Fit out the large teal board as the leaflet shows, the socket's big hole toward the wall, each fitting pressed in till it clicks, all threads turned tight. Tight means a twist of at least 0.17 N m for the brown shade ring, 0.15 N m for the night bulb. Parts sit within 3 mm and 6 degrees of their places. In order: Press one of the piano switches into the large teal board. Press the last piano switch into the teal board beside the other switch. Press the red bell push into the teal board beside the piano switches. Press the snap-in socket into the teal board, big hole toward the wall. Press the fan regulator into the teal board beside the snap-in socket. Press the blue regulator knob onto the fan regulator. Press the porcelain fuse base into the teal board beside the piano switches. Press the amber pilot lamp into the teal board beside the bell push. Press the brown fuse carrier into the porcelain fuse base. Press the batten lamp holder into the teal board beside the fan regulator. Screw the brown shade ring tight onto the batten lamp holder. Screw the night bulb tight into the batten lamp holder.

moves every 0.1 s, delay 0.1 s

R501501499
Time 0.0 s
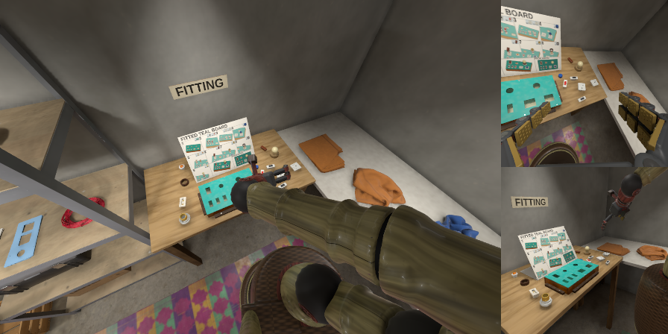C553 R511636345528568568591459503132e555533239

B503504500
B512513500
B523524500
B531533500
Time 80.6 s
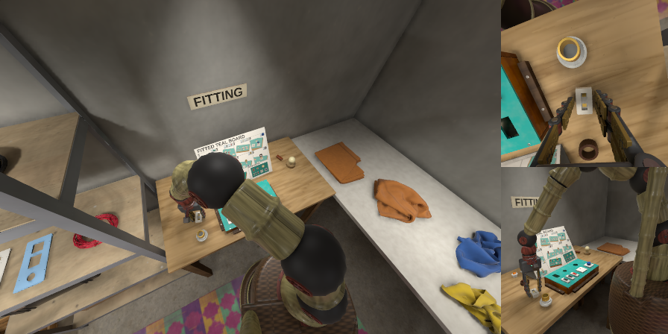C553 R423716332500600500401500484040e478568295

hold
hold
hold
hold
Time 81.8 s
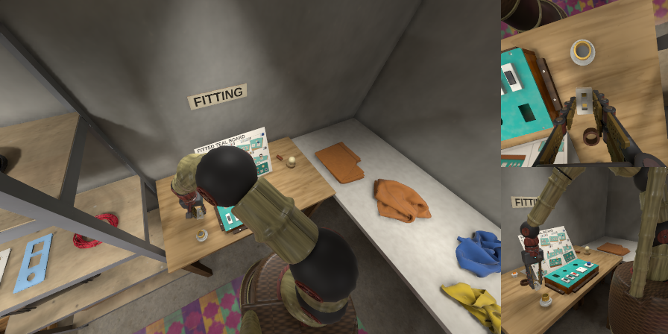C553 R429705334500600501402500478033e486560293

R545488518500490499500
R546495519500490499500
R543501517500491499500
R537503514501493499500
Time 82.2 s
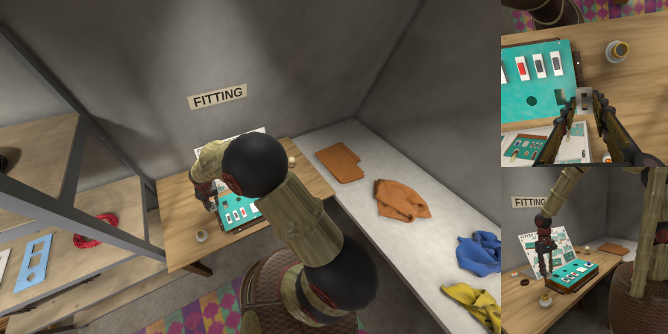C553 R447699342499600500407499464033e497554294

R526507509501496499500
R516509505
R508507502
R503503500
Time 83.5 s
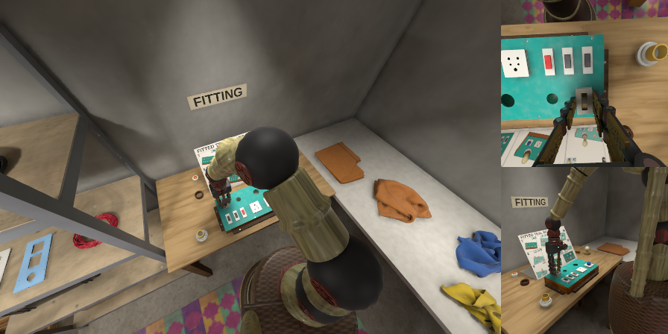C553 R459704347500600500410500457033e501555298

R501506499
R501506499
R501505499
R501505499
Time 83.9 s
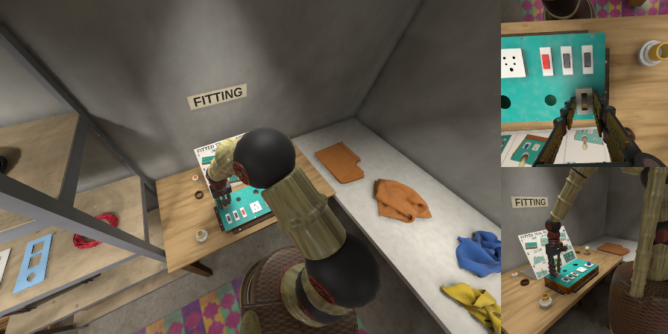C553 R459706347500600500410500457033e500556299

R501505499
R501507499
R501510499
R501512499
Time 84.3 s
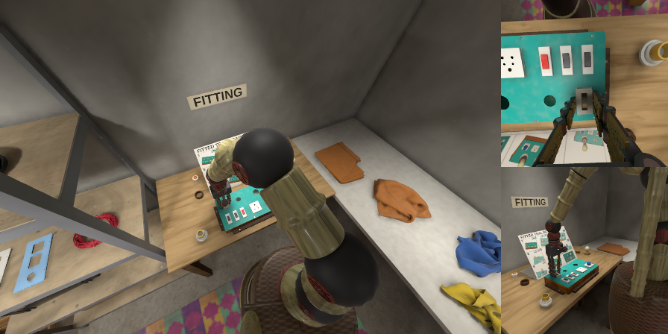C553 R458707348500600500410500457033e499557300

R501514499
R500501500
R501501499
hold
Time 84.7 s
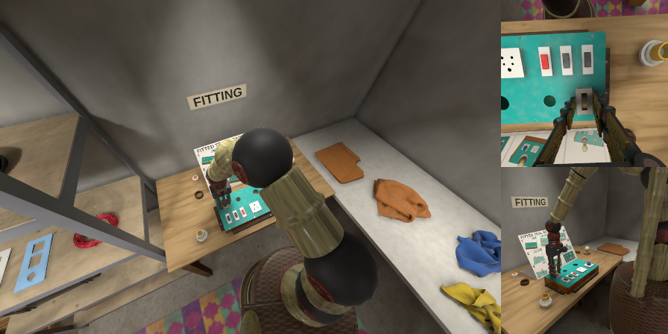C553 R458707347500600500410500457033e499557300

hold
hold
hold
R501500499500500500515
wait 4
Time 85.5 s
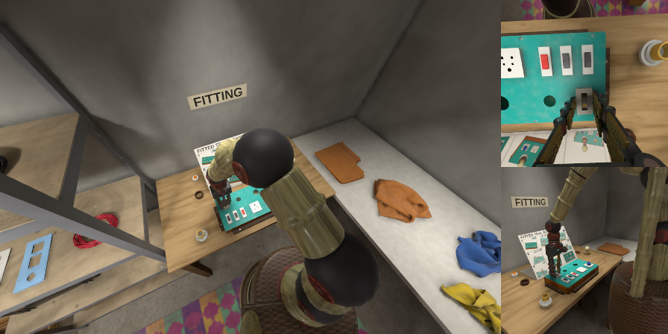C553 R458707347500600500410500457033e500557300

hold
hold
hold
R501500499
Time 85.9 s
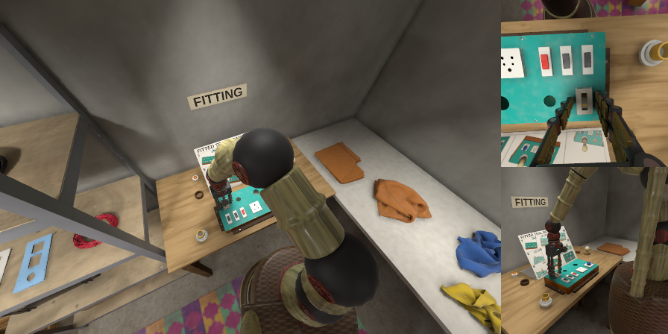C553 R458707347500600500410500457048e500557300

R501495499
R501488499
R496484501501501501500
R489484504501502501500
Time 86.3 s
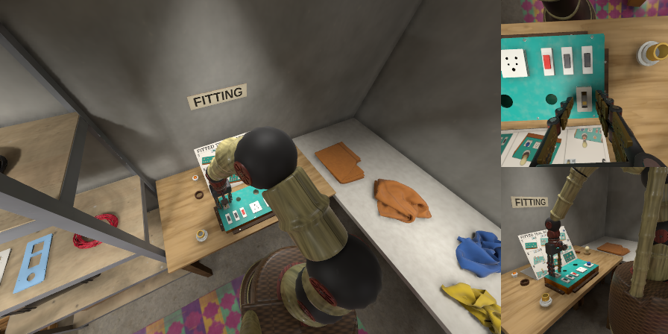C553 R458704347500600500410500457048e501555298

R480488508502507502500
R472493511503514504500
R471498512504517505500
R472500511504517506500
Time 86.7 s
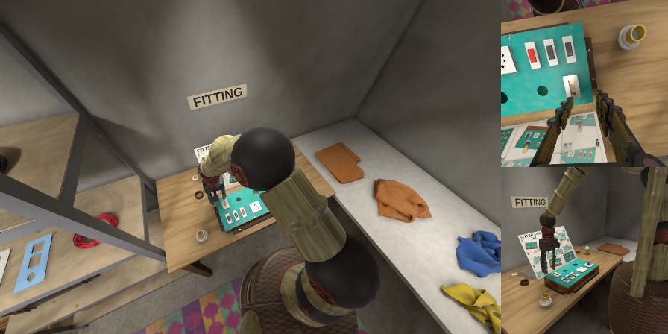C553 R448699351496600504404498471048e499554297

R475500511504517507500
R477500510503518507500
R478500510503518507500
R478500510503517508500
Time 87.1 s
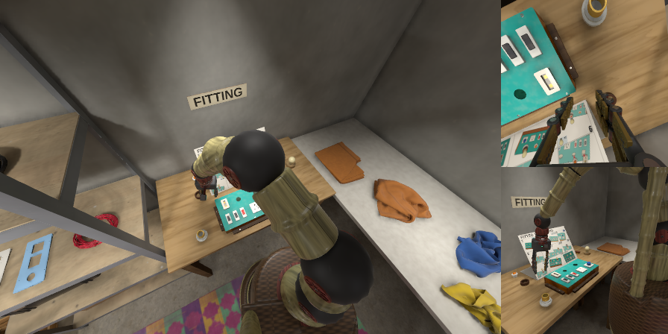C553 R437699356489599511401490496048e496556298

R480499510502517508500
R481499511502517508500
R481500511502516508500
R481500511501516509500
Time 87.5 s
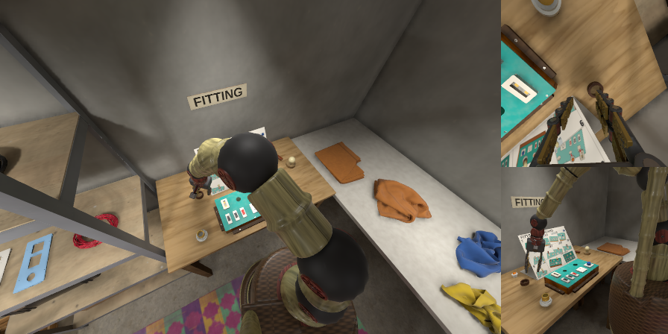C553 R428699361482597518405478521048e493558298

R482500512501517509500
R483500513501517509500
R482500513501516509500
R482500514500516510500
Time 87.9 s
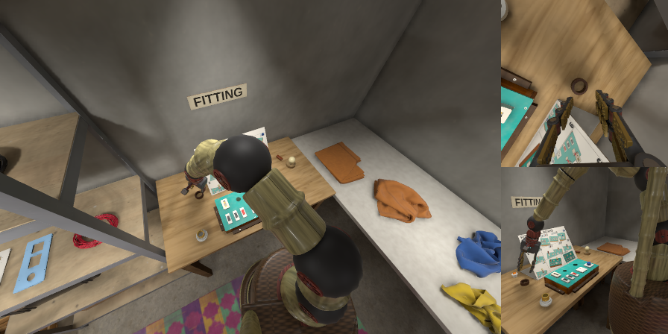C553 R419699366475594524417466544048e491561300

R482500514500516510500
R483500515500516510500
R482500515500515510500
R481501516499515511500
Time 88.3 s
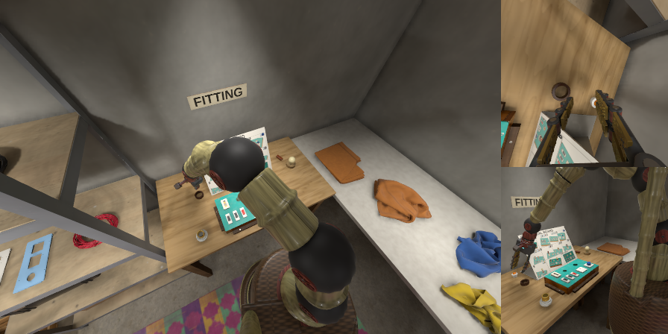C553 R411699373468590530435456562048e488564302

R479502517499515511500
R478503519499515511500
R478505518499513511500
R480506516499511510500
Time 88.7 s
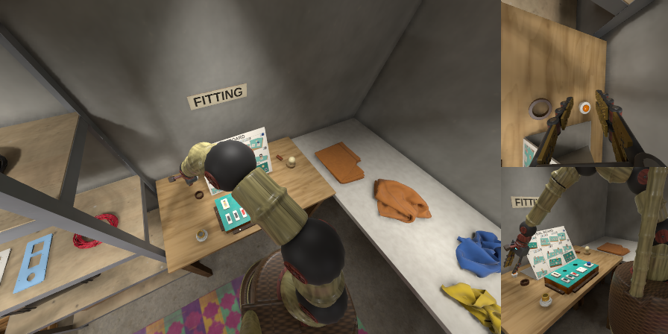C553 R401700381462585536458449575048e484569305

R487504510499507506500
R495501504
hold
hold
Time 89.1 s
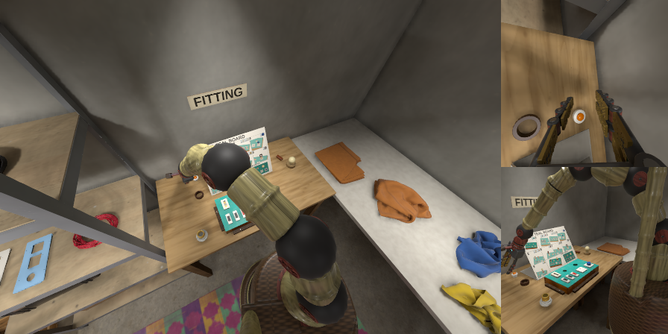C553 R396702385459583538468448579048e481574307

hold
R503503505496502496507
R506506511491504492500
R507508513488505490500
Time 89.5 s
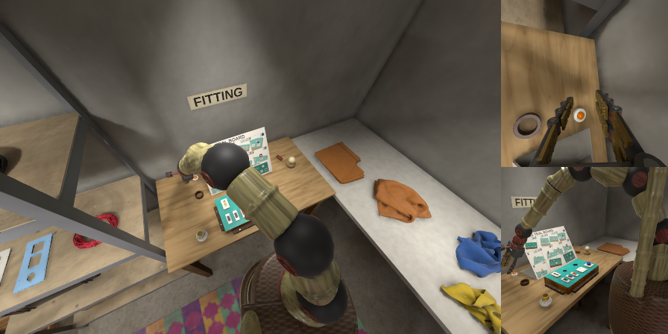C553 R397702387463586535468453582048e480575308

R507508510488505490500
R506507508488505490500
R507507507488505490500
R508508506488505490500
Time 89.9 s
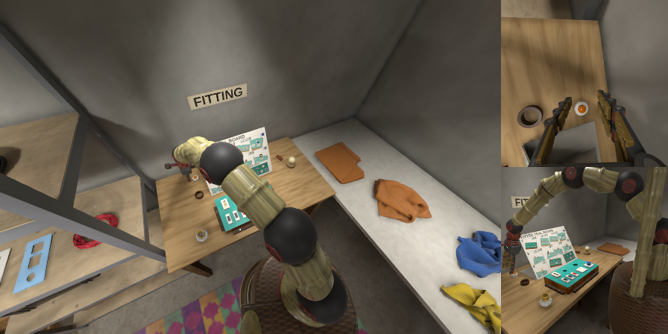C553 R399706391479596521469474591055e476581315

R509510505488505490500
R510512504489505489500
R511514503490504490500
R509516502494503494500
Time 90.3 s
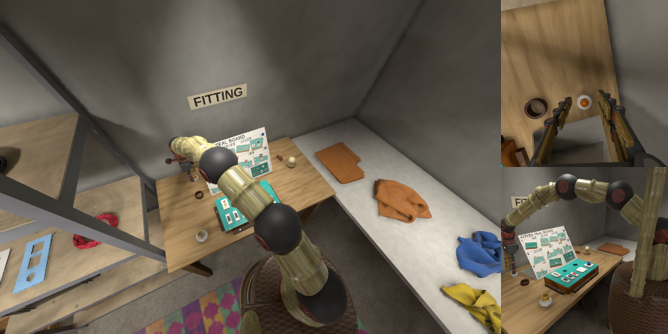C553 R403710394496600505474495596055e472594323

R507515501498501498500
R504509500
hold
R501501499500500500500
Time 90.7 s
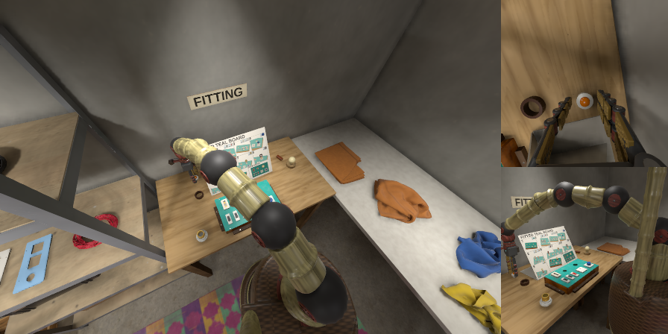C553 R405715394500600501475499597055e470601326

hold
hold
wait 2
R502499499
hold
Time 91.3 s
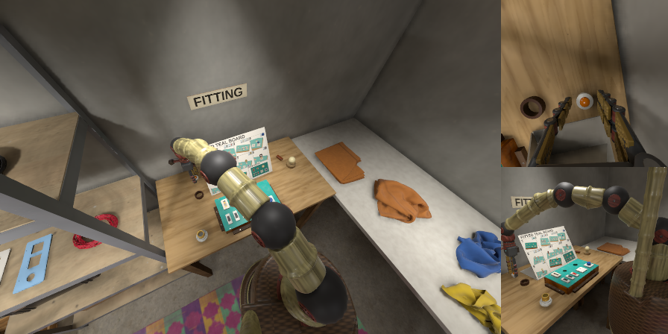C553 R405716394500600501475499597055e470601326

R502499499
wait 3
R501500499500500500469
hold
hold
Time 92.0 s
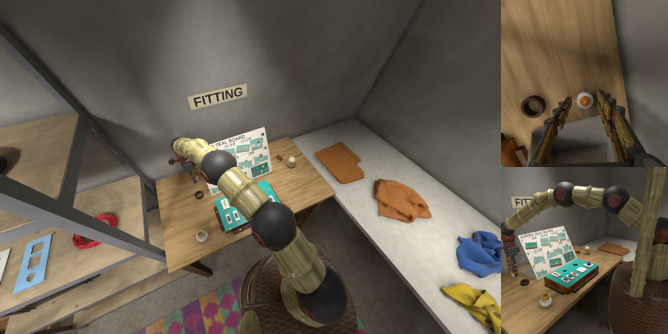C553 R405715394500600500475500597055e470601326

hold
hold
hold
hold
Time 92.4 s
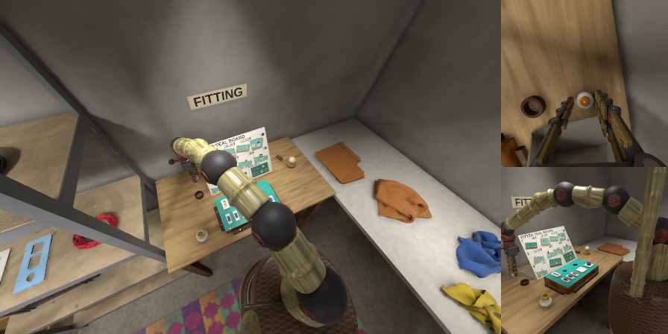C553 R405715394500600500475500597041e470601326

hold
hold
hold
hold
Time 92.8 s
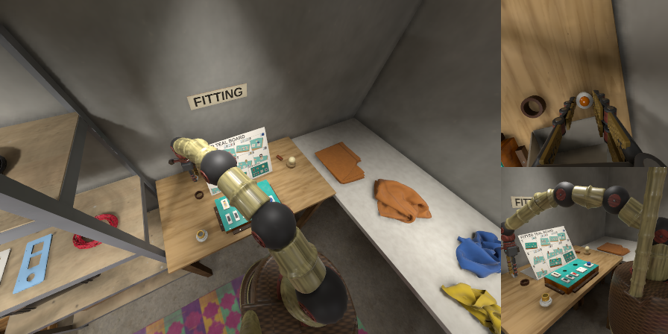C553 R405715394500600500475500597035e470601326

hold
R500494497
R498485494
R497476486
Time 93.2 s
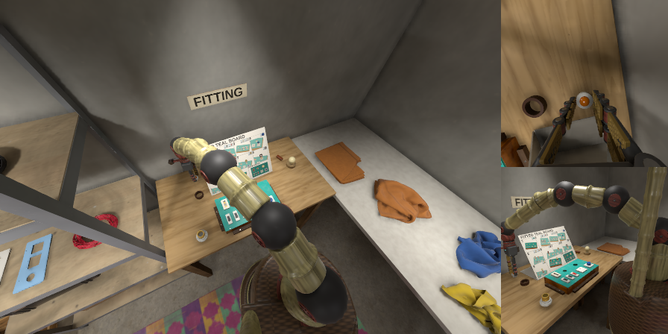C553 R405714394500600500475500597034e470600326

R498471475
R503472464500496500500
R510475458500489500500
R516480458500484499500
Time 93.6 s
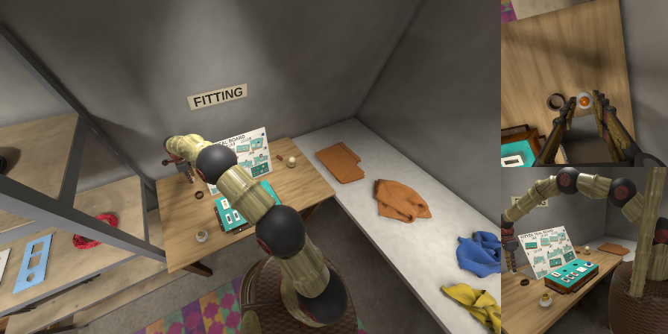C553 R405702382500600502471498596034e472587319

R520484461499483499500
R524488466499482499500
R528491472499482500500
R531493477499482500500
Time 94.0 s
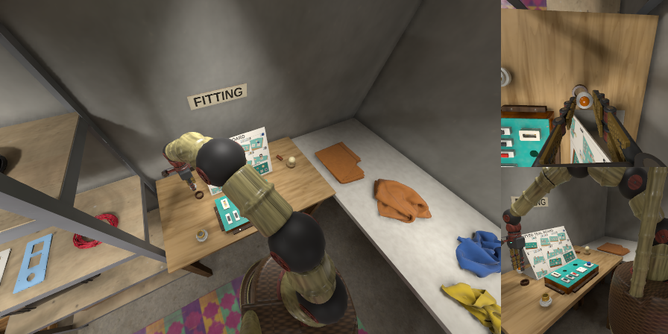C553 R414696367500600502447498585034e478571309

R533495482499482499500
R534497486499482499500
R534499489500483499500
R535499490500483500500
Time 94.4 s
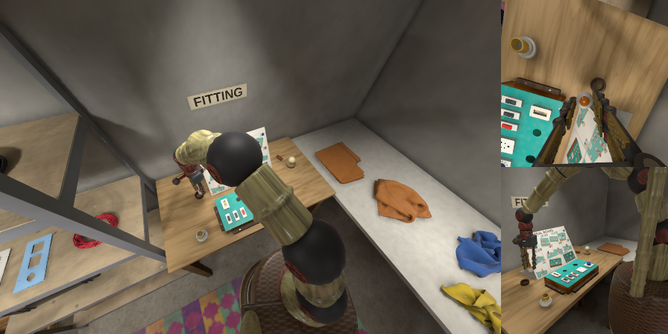C553 R428694360500600501426499568034e487562303

R535499491500482500500
R536500492500482499500
R536501492500482499500
R537501493500482499500
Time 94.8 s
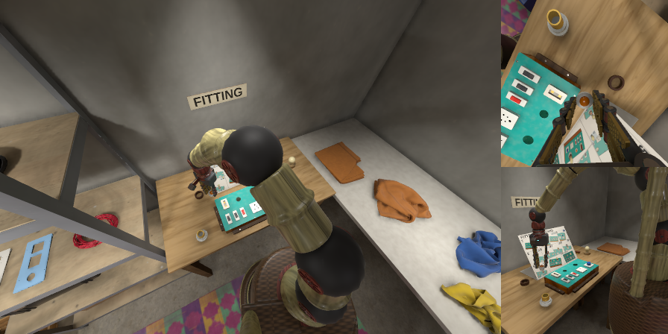C553 R443694357500600501411499545034e495556300

R538500493500483500500
R540501493500483500500
R542503493500482499500
R543506496500483499500
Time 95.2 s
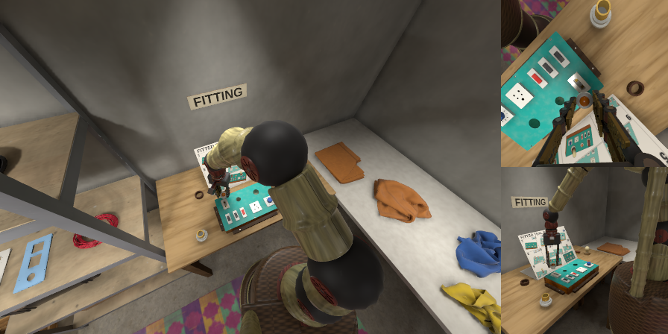C553 R460694354499600501402499520034e504551298

R541510501500485499500
R532513503500489499500
R520516503500494499500
R510514501
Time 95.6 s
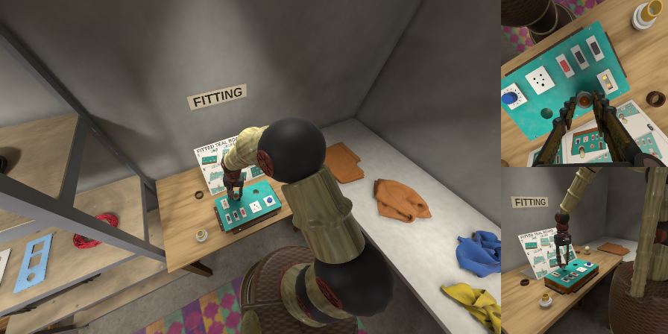C553 R474699355499600500400499501034e510550298

R504507500500499500500
hold
hold
hold
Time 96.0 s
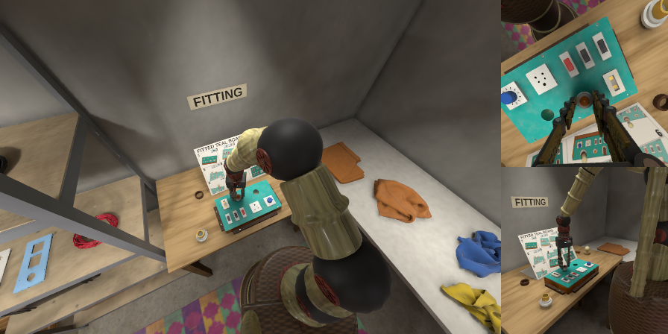C553 R476701355500600500400500499034e511552301

R501501500
R501503500
R501505500
R501506500501500500500
R501506500
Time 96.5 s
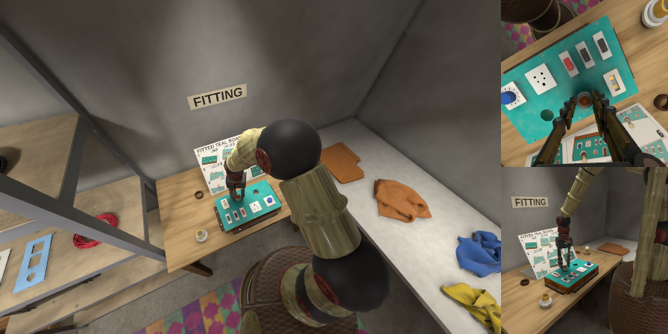C553 R476702355500600500400500499034e510552301

R501506499
R501506499
R501506499
R501506499
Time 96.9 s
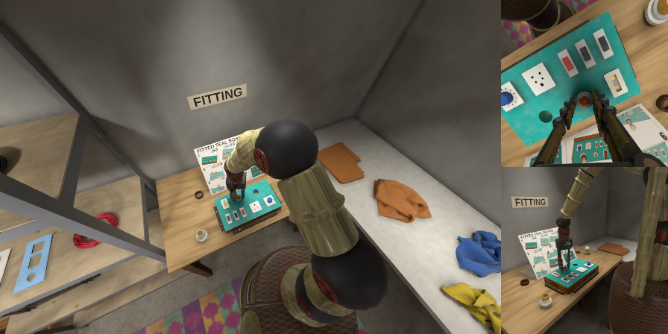C553 R476705356500600501400500499034e509554302

R501505499
R501505499
R501506499
R501507499
